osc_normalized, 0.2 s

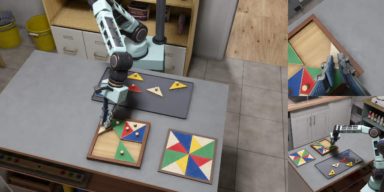R 640 -65 54, 38 -25 -89, -55 -84 0, 11. Camera 1375 163 1074, -66 -6 -75, -8 100 -1

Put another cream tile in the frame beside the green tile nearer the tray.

[-0.008, -0.002, -0.027, 0.000, 0.000, 0.000, 0.99]
